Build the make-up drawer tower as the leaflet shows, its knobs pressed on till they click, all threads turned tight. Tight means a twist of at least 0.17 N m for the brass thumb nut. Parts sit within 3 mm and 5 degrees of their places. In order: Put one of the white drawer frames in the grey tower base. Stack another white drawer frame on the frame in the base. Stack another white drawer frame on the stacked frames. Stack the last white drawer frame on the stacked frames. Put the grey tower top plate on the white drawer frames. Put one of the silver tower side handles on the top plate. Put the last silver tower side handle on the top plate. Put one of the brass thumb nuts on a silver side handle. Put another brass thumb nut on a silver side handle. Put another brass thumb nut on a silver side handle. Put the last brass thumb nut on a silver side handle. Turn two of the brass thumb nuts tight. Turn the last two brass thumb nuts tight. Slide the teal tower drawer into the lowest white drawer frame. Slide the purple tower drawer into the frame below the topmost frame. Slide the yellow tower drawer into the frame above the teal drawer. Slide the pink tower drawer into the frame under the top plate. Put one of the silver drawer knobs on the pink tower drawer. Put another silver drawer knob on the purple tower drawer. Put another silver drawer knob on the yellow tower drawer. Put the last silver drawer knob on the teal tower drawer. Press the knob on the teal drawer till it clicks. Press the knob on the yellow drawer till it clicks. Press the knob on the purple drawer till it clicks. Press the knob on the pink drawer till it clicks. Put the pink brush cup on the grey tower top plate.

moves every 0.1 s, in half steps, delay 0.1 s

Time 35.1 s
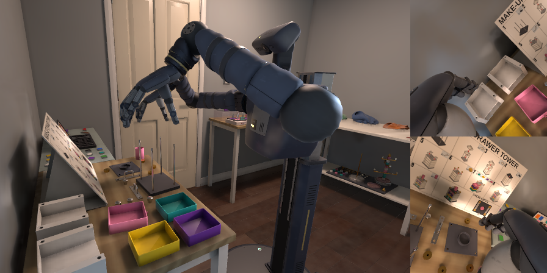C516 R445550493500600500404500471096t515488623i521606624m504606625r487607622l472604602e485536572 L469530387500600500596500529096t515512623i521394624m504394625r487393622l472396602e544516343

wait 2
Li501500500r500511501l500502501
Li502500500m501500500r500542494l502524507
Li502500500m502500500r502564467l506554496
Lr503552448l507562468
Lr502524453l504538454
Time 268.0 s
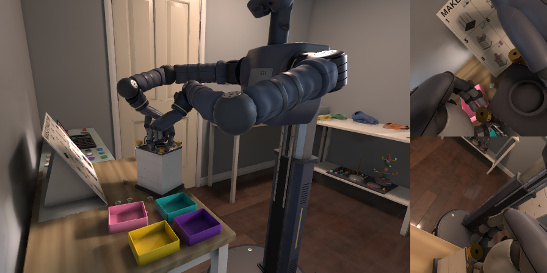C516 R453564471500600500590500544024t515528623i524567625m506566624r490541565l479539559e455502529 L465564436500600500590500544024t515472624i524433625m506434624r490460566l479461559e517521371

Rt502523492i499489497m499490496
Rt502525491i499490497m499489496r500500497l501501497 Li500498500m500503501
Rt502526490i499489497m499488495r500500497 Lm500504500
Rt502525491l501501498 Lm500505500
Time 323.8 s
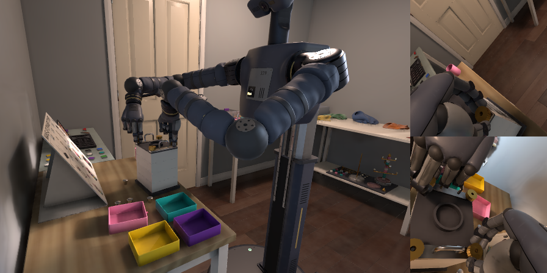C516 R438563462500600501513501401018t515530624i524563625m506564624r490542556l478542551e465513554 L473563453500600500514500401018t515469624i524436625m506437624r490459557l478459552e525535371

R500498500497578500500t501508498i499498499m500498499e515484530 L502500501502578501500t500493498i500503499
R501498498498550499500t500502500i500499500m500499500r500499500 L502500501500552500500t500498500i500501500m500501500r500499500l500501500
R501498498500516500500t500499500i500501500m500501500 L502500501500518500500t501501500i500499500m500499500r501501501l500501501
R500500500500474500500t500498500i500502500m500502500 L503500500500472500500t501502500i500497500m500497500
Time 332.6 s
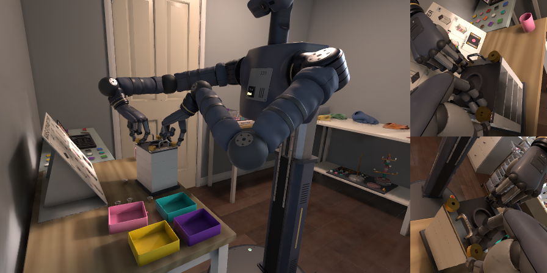C516 R438563462501600500597499474019t516530624i523563625m506564624r490540563l479539557e457513528 L474563453499600500597501474019t514470624i524435625m506436624r490460563l479461557e527544377

Rr500500497l500500498 Lt501494499m500501500r500500497
R503500500500508500500l500500498 L499500502500508500500t502493498i499503499m500502499l500500498
R501500498500546503500t500509498i499497500r500500497l500500498e508498545 L500500500500546500500t502494499i499502500m500501500r500500497l500500498
R501500498502588501500m500498500l500501498 L500500500498588499500t502495499i500501500l500500498
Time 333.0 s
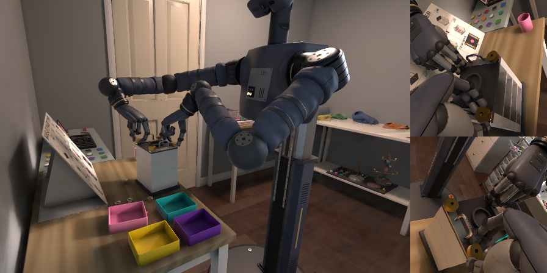C516 R438564462500600500595499469018t515530624i524563625m507563624r491540560l479539555e457514528 L474564453500600500595500469019t514470624i523436625m506437624r491460560l479460554e527544377

R502500501500608500500t501508498i499497499m500499500r500501497l500501498 L500500500500608500500t501496499m500499500r500499498
R500500500498608499500t500505499i500499499m500501500e534494599 L499500502501610498500t499495499i500504499m500502500l500499499e493468477
R500500500497606500500t501506499r499502499l500501499 L500500500501606498500t498494498m500503499r499499499
R500500500500604500500t501505499 L499500502503604500500r499499499
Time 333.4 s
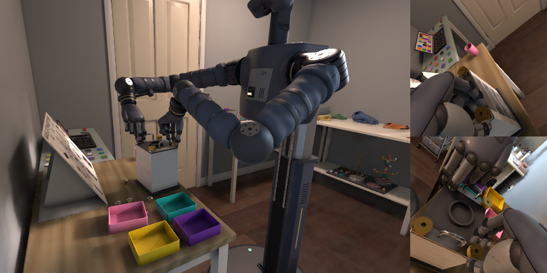C516 R438564462500600501547500412019t515529624i524563625m507564625r491541557l479540552e462513546 L474564453500600499547499412019t516470624i524436625m506436624r491459558l479459552e527537369

R500500500500598500500m500499500r499501501l500500501 L499500502503598500500
R500500500498590499500t502505499i499498500r500500501 L500498500500590500500r500499499
R500498500497576500500t501503499 L500498500500576500500t499496499i500501500m500501500
R500500500497548500500t500501500i500499500m500500499r500500499l500500499 L499500502500548500500t500499500
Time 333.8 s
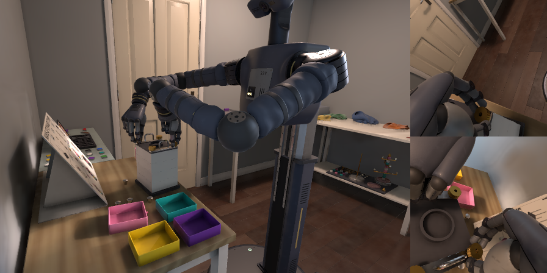C516 R438564462500600500481500402019t515530624i524564625m507565625r490542558l478541553e468510559 L473563453500600500481499402018t516470624i524436625m506437624r490458557l479459552e520532375

R498500499500512500500t500499500i500501500m500501500 L499500502500512500500t500501500i500499500m500499500r500501500
R498500499503468500500t500498500i500503500m500503500 L500500500500468500500t500502500i500497500m500497500
R498500499500436500500t500498500m500503500 L501500498500434500500
R498500499500418500500t500498500m500501500 L501500498500418500500i500499500
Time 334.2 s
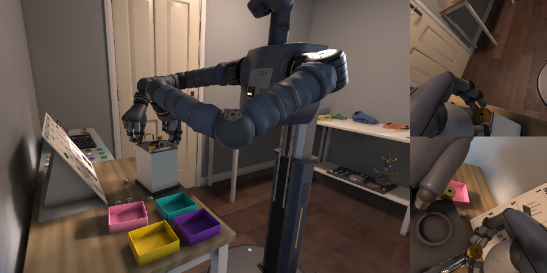C516 R438564462500600500484500401023t515528624i524566625m507566625r490542557l478541552e468510560 L473563454500600500484500401023t516473624i524434625m506435624r490459557l479459552e518531377

R501500498500408500500t500498500r500500502l500500502e475508452 L501500498500410500500
R501500498500402500500i500501500m500500501r500500504l500500503 L501500498500404500500e538536482
R501500498500396500500r500499503l501499503 L503502500500396500500t499501500r500500502l500501502e533552503
R501500498500390500500t500504500i500496500m500496501r500499507l501498506 L502502501500388500500t499497501i500503501m500503501r500501509l500502508
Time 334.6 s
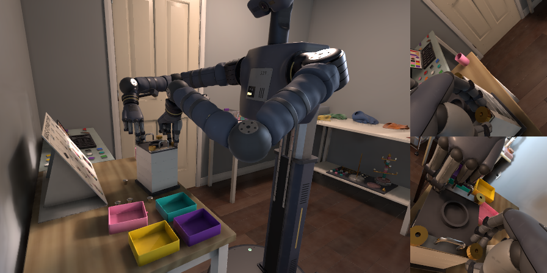C516 R438564462500600500549500413026t515526624i524567625m507567625r490542560l478541554e464512551 L473564453500600500548499413024t516473624i524434625m506434625r490459557l479459552e526536370

R500498500500386500500i500498500m500499500r500499505 L500498500500386500500t499497499i499500500m500501500r500500508l500502507
R500498500500396500500t501508498i499496499m500497498r500500501l501500501e475492403 L500498500500396503500t500492498i500502499m500502499r500500503l501500502
R501500498500436500500t500502499i500499500m500498499r500500501l500500501 L500498500499436502500t500498500i500502500m500501500r500500502l501500501
R501500498502486501500t500506498i500498499m500496499r500500499l500501499 L502498501500486500500t501494499i500504500m500502500r500500499l500500499
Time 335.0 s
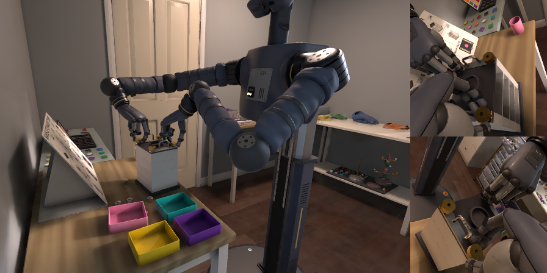C516 R438563462501600499595499470021t516529624i523564625m507565624r490541564l479539558e457513531 L473563453500600501595501470020t514471624i523435625m506436624r490460564l479461558e528545376

R500500500502546501500t499508499i500498500r500500497l500500498 L502502501498546499500t502492499m500503500r500500497l500500498
R500500500502590501500t499508498r500500497 L500502500498590499500t501493498r500500497
R502500501500608500500t500507499r500500497l501501497e530500603 L500500500498608499500t501494499r500500497l501499497
R502500501500610500500t502507498i499498499r500500497 L499500502500610500500t500493499i500504499r500500497l501499498e489466478
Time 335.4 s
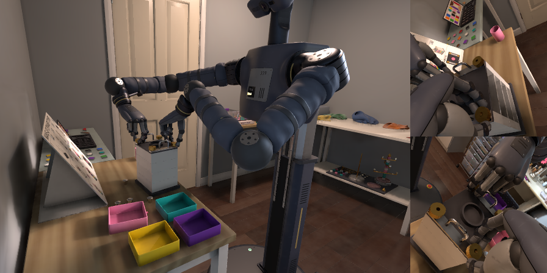C516 R438564461500600500577500436019t514529624i524563625m507563624r490540562l478539556e459513537 L473563453500600500577500436019t515470624i524436626m506437625r490460562l479461556e529542373

R502500501500606500500l501501498 L499500502500606500500t500493498l500499498
R502500501499602502500t504508498i499497499m499497499r500501497l500500498 L500500500501600498500t499493498r500499498l500499498
R502500501499594502500l500500498 L500500500501594498500t499495498i499502499m501500500
R502500501499586502500l500501498 L502500501503586500500t499496499
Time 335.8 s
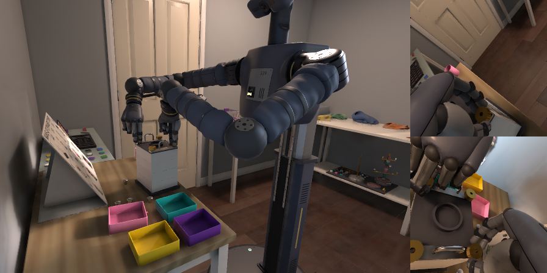C516 R437564462500600501512501401019t514530624i523564625m506563624r490541559l479540554e465511554 L473563453500600499512499401018t515470624i524436626m506437625r490459559l479459553e524535371

R503498500497574500500t502505499 L502500501502574501500t500497500m500501500
R501498498497548500500t500501500i500499500m500499500l500500501e507490513 L502500501500550500500t500499500i500501500m499500500
R501500498500516500500t500499500i500501500m500501500r500500501 L502500501500518500500t500501500i501499500m499499500
R501500498502474501500t500498500i500503500m500503500 L501500498500472500500t500501500i501498501m500497500
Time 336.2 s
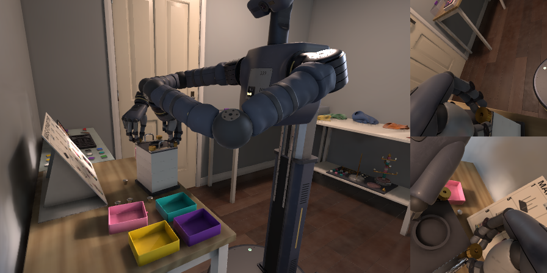C516 R438564462501600499468500405019t514529624i523564625m506563625r490541558l478541553e469509561 L473563454500600500468500405020t515472625i524436625m506437625r490459559l479459553e518532379

R501500498502438501500t500498500 L500500497500436500500t500502499i500496500m500496500
R500500500500418500500 L500500497500418500500
R498500499500410500500m500501500e479528453 L500500500499410502500t500501500i500497500m500498500r500500502l500501502
R500500500499404502500t500499500m500502500r500500502l501499502 L502500501500404500500i500499500l500501504
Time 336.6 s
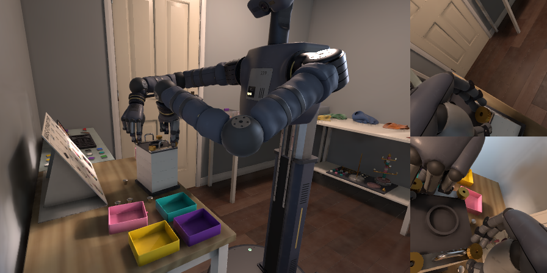C516 R438564462500600501513500401024t514527624i523567625m506566625r490541559l478540554e467510557 L473563453500600500513500401026t515474624i524433625m506433625r490459559l479459553e523534373

R501500498499398502500t501499500i500501500r500500504l501499504 L500500500500398500500l500501504e527528488
R501500498500392500500t501503500i501498500m501498500r500499507l500499506 L501500498500394500500t500497500i500504500m500503500r500501506l500501505
R501498498500388500500i501500500m501500500r500499505l500500504 L501498498502390501500i500502500m500501500r500501505l500501503
R501498498500392500500t501507499i500498500m500498500r500500501l500501500 L500498500502392501500t500492498i499504499m500503499r500500501l501500500
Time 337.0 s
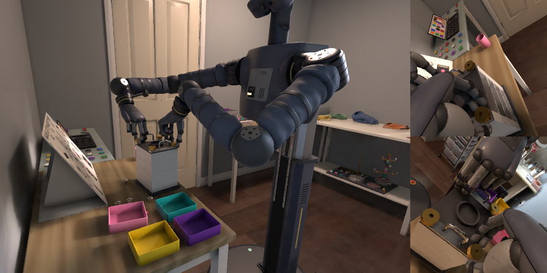C516 R438564462500600500577499437024t515527624i524566625m506566625r490541564l479539559e461514542 L473564453501600500577499436024t515473624i524434626m506434625r490460564l478461559e528539370

R500500500502428501500t500507498r500500497l501500497e484488433 L500500500499426502500t500499500i500501500m501500500r500500501l501500500
R498500499502476501500t500508498i499497499m500497499l501500497 L500500503499474502500t500496499i500503500m500502500r499500500
R500500500502536501500r500500497l501500498 L500500503498536499500t502493498i500504499m500502499r500500498l500500498
R501500498502584501500r500500497l500500498 L502500501497586498500t502493498
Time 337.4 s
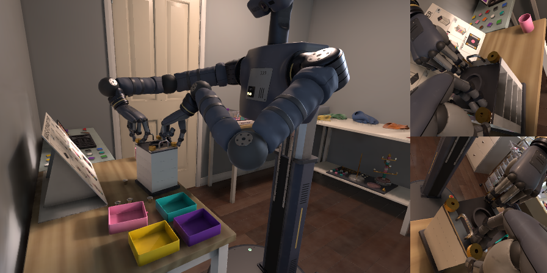C516 R438564462501600499595499470020t517529624i523564625m506564624r490540563l479540557e457513528 L473564454500600501595501470021t513471624i524436625m506435625r490460565l479461559e527544377

R500498500502608501500i500499500l500500498e528502602 L498498499498606499500t502493498m500503499r500500497l501500497
R502498501502612501500r500500497l500500498 L498498499500610500500t499494499m500502500r500500497l501499498
R502500501500610500500t503507499l500501498 L498498499503608500500l501499498
R502500501499606502500l500501498 L498498499503606500500t496494499r500500497l500500498
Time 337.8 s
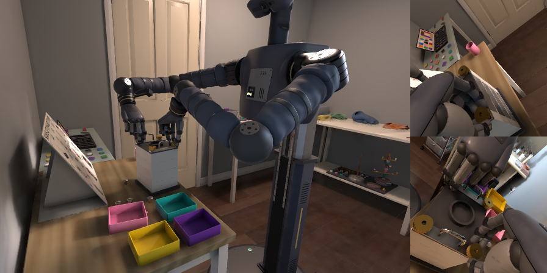C516 R437564462500600501550501413020t514530624i523564625m507564624r490540559l479540554e462514545 L473564453500600499549499413018t517470624i524436625m506437624r490460561l479460556e527537369

R503498500499600502500t504507499i500498500r499501499e530478565 L499498502503600500500l500500498
R503498500499592502500m499498500l500501499 L499498502501590498500
R501498498497578500500t503504499m500498500r500501499 L499498502501578498500t498496499r500499499
R501498498497550500500t501501500i500499500m500499500r501500500 L502500501501552498500t500498500i500501500m500501500r500500501
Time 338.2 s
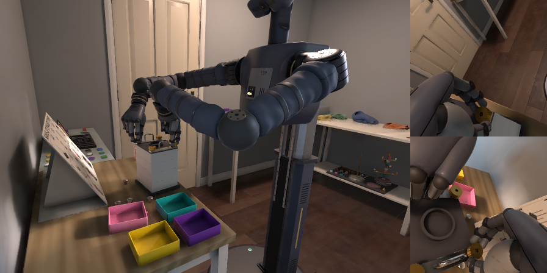C516 R438564462501600501482501402019t514531624i524564625m506564624r490541558l478541552e468511559 L473564454500600500483500401019t515470624i524436625m506437624r490460559l479460553e520531374

R501498498499518502500t500499500i500501500m500501500r501499501l500499501 L500500500500518500500t501500500i500499500m500499500l500500501
R501500498499474502500t500498500i500503500m500503500r500499501 L501500498500472500500t500502500i500497500m500497500
R501500498500436500500t501497500i500504500m500504500 L501500498500436500500t500503499i500496500m500495500
R500500497500418500500 L501500498500418500500
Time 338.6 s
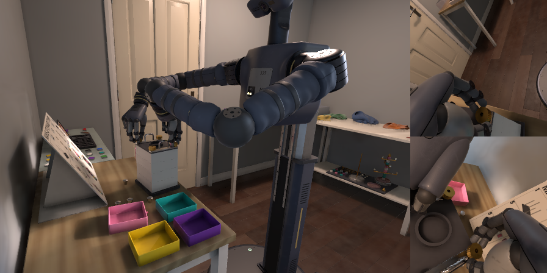C516 R438564462500600500482500402023t514528624i524566625m506566625r491540559l478540553e469510560 L473564454500600500483500402022t516472625i524435625m506436624r491460560l479460554e518530377

R500498497500414500500t501497500i500501500m500501500r500500502l500500502 L501500498500414500500
R500500500499414502500m500501500r500500504l501498503 L500500500500414500500t500502500i500499500m500499500r500500502l500500502
R500500500499420502500i500501500l501498503e474506443 L500498500502420501500m500499500l500500503
R500500500500448500500t500499500r500500504l501499503 L502498501502450501500m500499501
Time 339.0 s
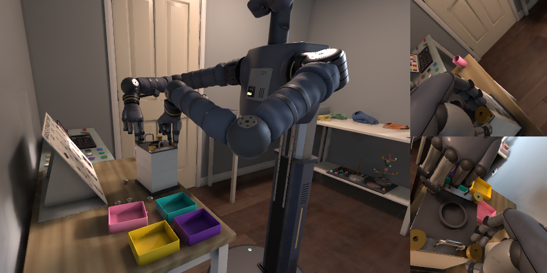C516 R438564462500600500542500409028t515525624i524568625m506568625r491540561l479539555e464513552 L473564453500600500543500410028t516475624i524432625m506432625r491460561l478460555e525534369

R500498500500480500500m500501501 Lm500499501r500500502
Rl500500502 L500500500500496500500i500499500l500500502
Rr500500502 Lr500500502
Rl500500501 Lr500500502
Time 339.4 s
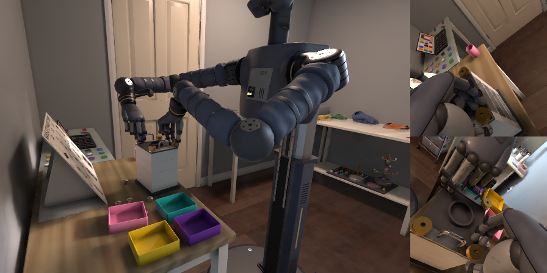C516 R438563462500600500556499417030t515525624i524569625m506570626r491540564l479539558e462513547 L473563454500600501556501417029t515475624i524431625m506431625r491460563l478460558e527535368

Rm500499500l500501501 Lt500498501i500502501m500502500r499500503l501501501
Rt501505499i499498500m500497499 L500500497t500496500i499502500m500503499r499500501
R502500501t500503500i500497500m500496500 Lt500498500i500502500m500504500r500500501
Rt500504500i500495500m500495500 Lt499495500i500506500m500505500
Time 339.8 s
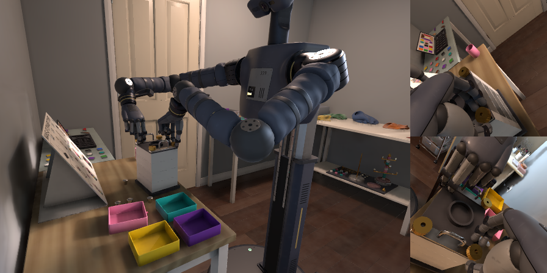C516 R438564462500600500556500417027t515527624i524568625m506568625r491540566l479539559e462513547 L473564453500600500556501417025t516473624i524433625m506433625r490460566l479461559e527535367

Rt500503500i500495500m500495500 Li500505500m500504500
Rt500504500i500495500m500495500 L500500500i500505500m500504500
Rt500502499i500499499m500498499 Lt500496499i499502499m500502499
Rt501509498i499497499m500496498r499500498l500500498 Lt501488496i499505498m500505498r500499498l500499498
Rt501516495i499494498m499493496r500500497 Lt502480493i498509497m500508496r500500497l500500497
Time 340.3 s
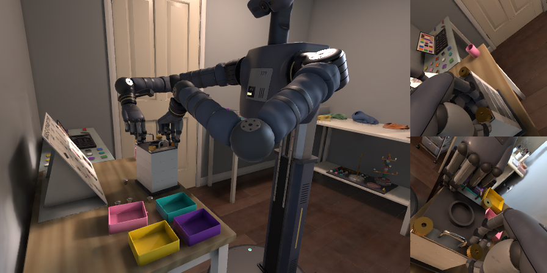C516 R438564462500600500556500417020t515529624i524563625m506564626r491540566l479539559e462513547 L473563453500600500556501417019t515471625i524436626m506438625r490460566l479461559e527535367

Rt502518494i499493498m499492496l501500497 Lt502480493m500508496
R502500501500504500500t501515496m500492498r500500497 L500498500500506500500t502479493i499511497m499509496r500500497l501500498
R500498500500530500500t501513496m500493498r500500497l501501498 L500498500500532500500r500500497l501499498
R500498500500560500500i499495499l500500498 L500500500500560500500l501499498
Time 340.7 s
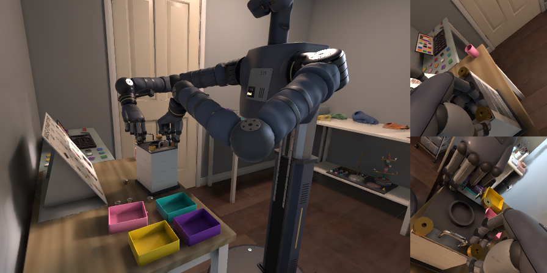C516 R438564462500600500553500415017t515530624i524562625m506563625r490540562l479539556e462513547 L473564453500600500552500415017t515469624i524437625m506439624r491460562l479461556e527535367

R502498501500574500500r500500497l500500498 L500500503500574500500i498512496m500508497r500500497l500500498
R500500500500576500500 L502498501500576500500t499487496i498509497m501504499l500500498
R500500500500576500500t504515496i499494498m500491496r500501497l500501498 L502498501500576500500t497486496i498510497r499500497l500500498
R500498500499572502500t506517495i499493498m500490496l500501498e515480530 L503500502500572500500t497484495i498511496m501505498r499499498l500499498
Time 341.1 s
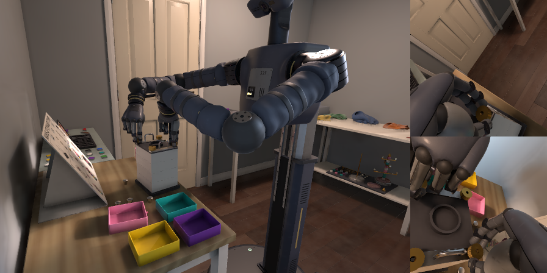C516 R438564462500600500503500400017t512531623i524562625m506564625r491540559l479540554e467512557 L473564453500600500503500400016t518469624i524436626m505440625r491460559l479460553e523531370

R498498499499546502500t507519494i498492497m499489495l500501498 L504498501500546500500t497482494i498512496m500507497
R498498499498518499500m499488495r499501498l500501498 L503500500500518500500t496481493i498512496r500499499l500499499
Rt508519494 Lr500499499l500499499
R498498499500502500500t509519494r499501499 Lt495480493
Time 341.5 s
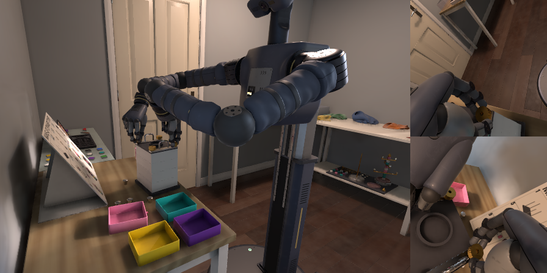C516 R438564462500600499477499403016t511531623i524561625m506564625r490541557l478541551e469509560 L473564454500600501476501403016t519469624i523437625m505440625r490459557l478459552e518529376

hold
Rr500502500 Lt494481493r500498499
Rt507515496i499495499m499491497r500501500 Lt495485496i499509498m500505498r500499499
Rt502505499i500498500m500497499 Lt498495498i500503499m500502499r499500500
Rt500499500i500501500m500501500r500499500 Lt500501500i500499500m500499500r500501501
Rt500498500i500502500m500502500 Lt500502500i500498500m500498500
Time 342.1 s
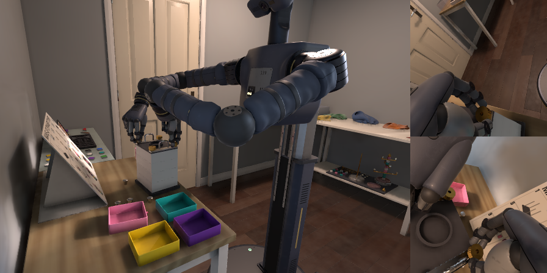C516 R438564462500600499476499403017t511530624i524561625m506564626r490543556l478542551e469509561 L473563454500600501476501403016t519469624i523436626m505440625r490458556l478458551e518529376

Rt500497500i499503500m500503500 Lt500503500i500497500m500497500
Rt500496500i500504500m500504500 Lt500504500i500496500m500496500
R502500501 Lt498504500m501493500r500500502l500502504
Rt501498500r500499502l500499501 Lt497503500m501493500r500501506l500501503
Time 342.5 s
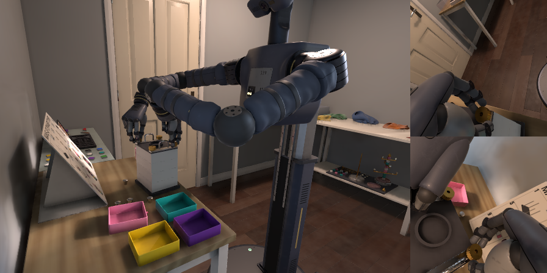C516 R438563462500600499476499403024t511527624i524565625m507567626r490542556l478542551e469509560 L473564454500600500476500403023t519473624i523433626m505436625r490459557l478458551e518529376

Rt503499500i500502500r500497503l500499504 Lm501496500l501502506
Rr500499506l500499503 Lt498501500r500500503
R500500500500496500500t503499500i499502500l501499505 L500498500500496500500r500500502l501501504
R500500500502470501500r500500503l500500503 L500500500500470500500t499500500r500500502l500500502
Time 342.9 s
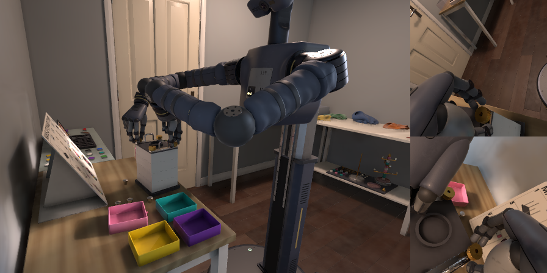C516 R438563462500600499476499403029t513525624i524568625m507569626r490539560l478540554e469509561 L473564453500600500476500403030t516476624i523431626m506430625r490460563l479461557e518529376

R500500500502440501500r500500502l500500503 L500500500500440500500l500500502
R500500500500426500500r500500502l500500502 L500500497500426500500r500500502
R501500498500424500500r500500502 L501498496500424500500r500500502
R500500500500424500500r500500502 L501500498500424500500
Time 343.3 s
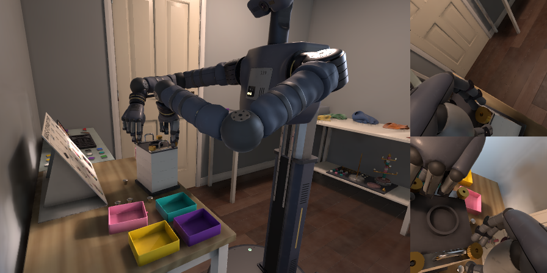C516 R438564462500600500511500401030t515524624i523569625m507569626r490540563l478540558e467511557 L473563453500600500511500401030t515476624i523431626m506430625r490460565l479461559e523531370

R500498500500428500500r500500502l501500501 L502500501500430500500
R500498500500454500500 L502500501502454501500
R500500500500482500500
Rl500499501 L500500500
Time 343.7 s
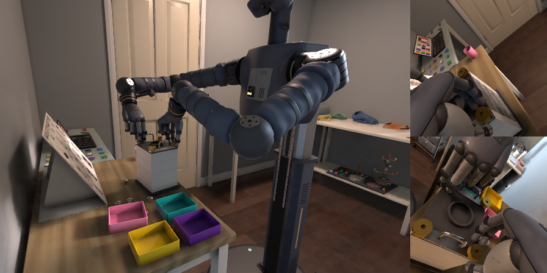C516 R438563462500600500555499416030t515524624i523569625m507569626r490540566l479540559e462513547 L473563453500600500555500416030t515476624i523431626m506430625r490460566l479461560e527533367

hold
Rt500502501i500498501m500499500 Lt500498500i500502499m500502500
Rt501504500i500499500m500497499r500500499l500500499 Lt500495499i500503499r500500499l500500499
Rt500502500i500499500m500499499r500501500l501500500 L500500500498500499500t500498500i500501500r499500500l501500500
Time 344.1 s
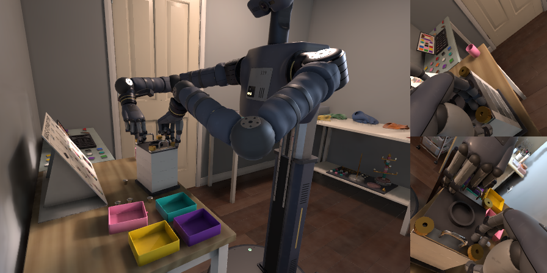C516 R438564462500600500556499417029t515524624i523569625m507569626r490540566l479539560e462513547 L473564453499600500556501417029t515475624i523431625m506431625r490460566l479461560e527534367

Lt500495499i500502500m500502500r500500499l500500499
Rm500501500 Lt500502500i500498500m500499500r500500501l500500501
Lt500495499i500502499m500503499r500500499l500500499
Rt500504500i500495500m500496500 Lt501490498i500505499m500505499r500500497l500500497
